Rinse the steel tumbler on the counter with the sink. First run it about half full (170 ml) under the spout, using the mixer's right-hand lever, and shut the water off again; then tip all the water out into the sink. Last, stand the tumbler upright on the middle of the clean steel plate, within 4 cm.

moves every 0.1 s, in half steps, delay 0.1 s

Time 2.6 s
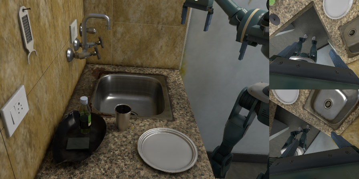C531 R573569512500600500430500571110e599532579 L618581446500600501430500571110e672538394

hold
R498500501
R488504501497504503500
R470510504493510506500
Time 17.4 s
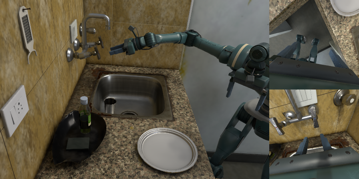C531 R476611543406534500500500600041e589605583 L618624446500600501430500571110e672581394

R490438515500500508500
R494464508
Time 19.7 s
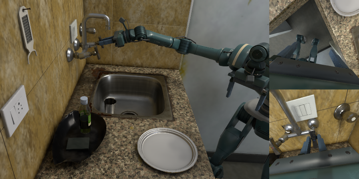C531 R462606545404529500500500600023e580615573 L618624446500600501430500571110e672581394

R501500502494502500500
R501500502466512499500
R501500502435522500500
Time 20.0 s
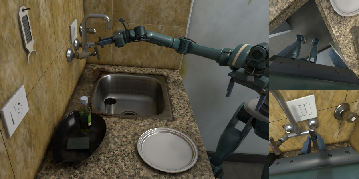C531 R462606545404529500501503600023e580615573 L618624446500600501430500571110e672581394

R500500500419526500500
R501500502415528501500e499496502
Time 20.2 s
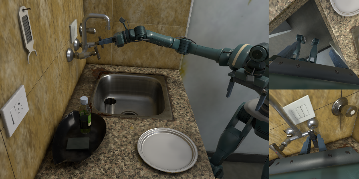C531 R462606545404530500509528595023e580615573 L618624446500600501430500571110e672581394

R501500502415528501500
R501500502419526500500
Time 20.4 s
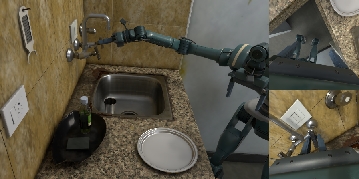C531 R462606545404529500517555582023e580615573 L618624446500600501430500571110e672581394

R501500502448518500500
R501500502477508500500
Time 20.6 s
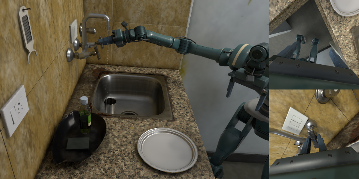C531 R462606545404529500523574563023e580615573 L618624446500600501430500571110e672581394

hold
hold
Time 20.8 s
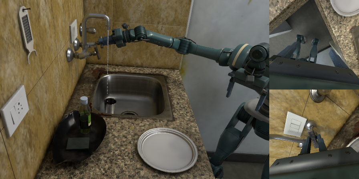C531 R462606545404529500523577560023e580615573 L618624446500600501430500571110e672581394

hold
hold
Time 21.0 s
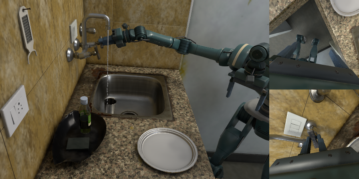C531 R462606545404529500523577560023e580615573 L618624446500600501430500571110e672581394

hold
hold
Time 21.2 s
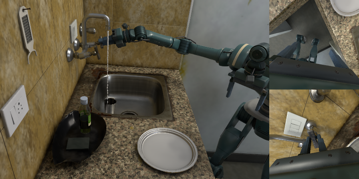C531 R462606545404529500523577560023e580615573 L618624446500600501430500571110e672581394

hold
hold
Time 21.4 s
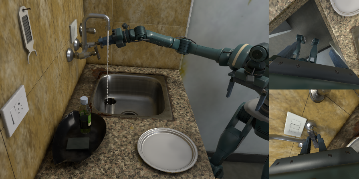C531 R462606545404529500523577560023e580615573 L618624446500600501430500571110e672581394

hold
hold
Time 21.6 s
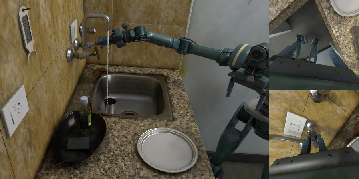C531 R462606545404529500523577560023e580615573 L618624446500600501430500571110e672581394

hold
hold
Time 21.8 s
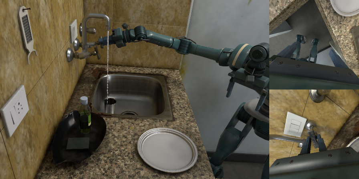C531 R462606545404529500523577560023e580615573 L618624446500600501430500571110e672581394

hold
hold
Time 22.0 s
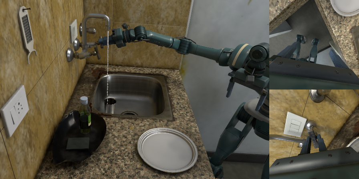C531 R462606545404529500523577560023e580615573 L618624446500600501430500571110e672581394

hold
hold
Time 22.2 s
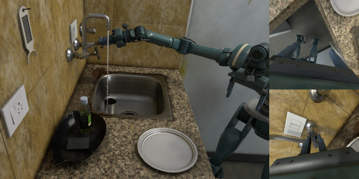C531 R462606545404529500523577560023e580615573 L618624446500600501430500571110e672581394

hold
hold
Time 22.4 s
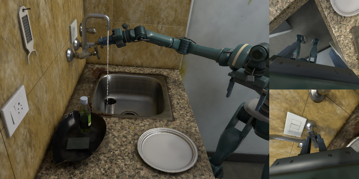C531 R462606545404529500523577560023e580615573 L618624446500600501430500571110e672581394

hold
hold
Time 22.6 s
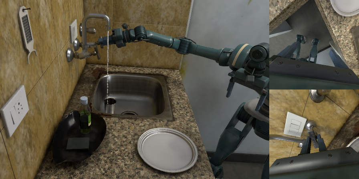C531 R462606545404529500523577560023e580615573 L618624446500600501430500571110e672581394

hold
hold
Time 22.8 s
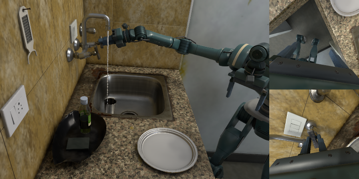C531 R462606545404529500523577559023e580615573 L618624446500600501430500571110e672581394

hold
hold
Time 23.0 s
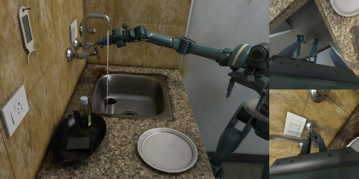C531 R462606545404529500523577559023e580615573 L618624446500600501430500571110e672581394

hold
hold
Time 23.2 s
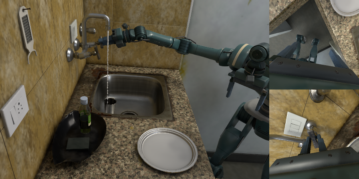C531 R462606545404529500524577559023e580615573 L618624446500600501430500571110e672581394

hold
hold
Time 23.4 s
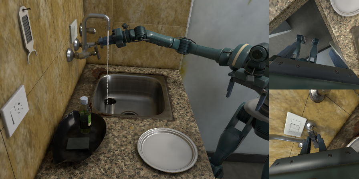C531 R462606545404529500524577559023e580615573 L618624446500600501430500571110e672581394

hold
hold
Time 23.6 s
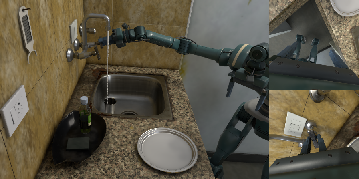C531 R462606545404529500524577559023e580615573 L618624446500600501430500571110e672581394

hold
hold
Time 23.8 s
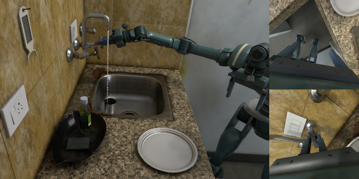C531 R462606545404529500524577559023e580615573 L618624446500600501430500571110e672581394

hold
hold
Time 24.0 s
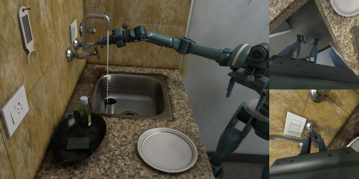C531 R462606545404529500524577559023e580615573 L618624446500600501430500571110e672581394

hold
hold
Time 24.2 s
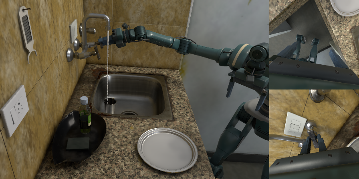C531 R462606545404529500524577559023e580615573 L618624446500600501430500571110e672581394

hold
hold
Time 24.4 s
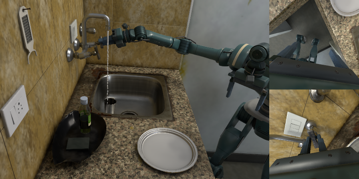C531 R462606545404529500524577559023e580615573 L618624446500600501430500571110e672581394

hold
hold
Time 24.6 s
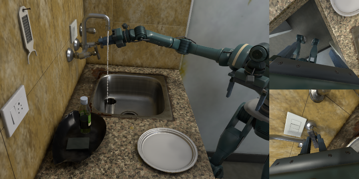C531 R462606545404529500524577559023e580615573 L618624446500600501430500571110e672581394

R501500502537490500500
R501500502577476499500
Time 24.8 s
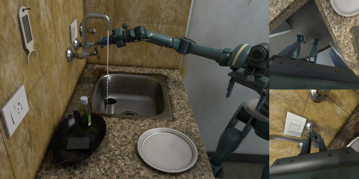C531 R462606545404529500523576561023e580615573 L618624446500600501430500571110e672581394

R500500500598470499500
R500502500599468499500
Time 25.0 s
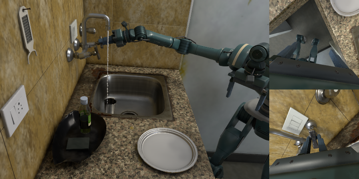C531 R462606545404529500516553583023e580615573 L618624446500600501430500571110e672581394

R500502500601468498500
R500502500595470498500
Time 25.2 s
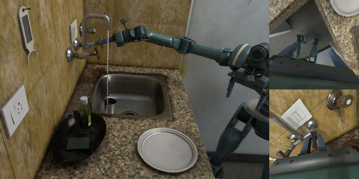C531 R462606545404529500506521598023e580614573 L618624446500600501430500571110e672581394

R500502500560482499500
R501502502525492499500
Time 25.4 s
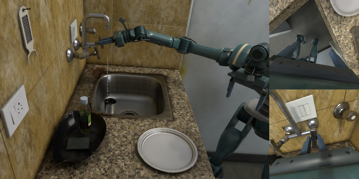C531 R462606545404529500499496600023e580614573 L618624446500600501430500571110e672581394

hold
hold
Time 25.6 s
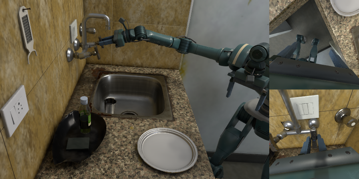C531 R462606545404529500496488599023e580614573 L618624446500600501430500571110e672581394

hold
R501502502506500498519
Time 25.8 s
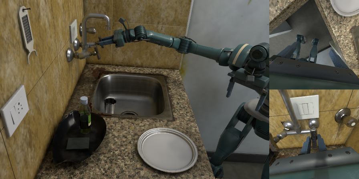C531 R462606545404529500496488599023e580614573 L618624446500600501430500571110e672581394

R501502502504500499500
hold
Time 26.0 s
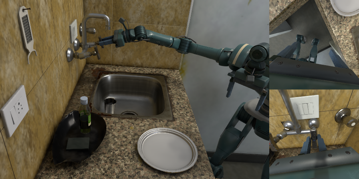C531 R462606545405530501496487599031e580614573 L618624446500600501430500571110e672581394

R503498497500500500500
R512494499496500501500
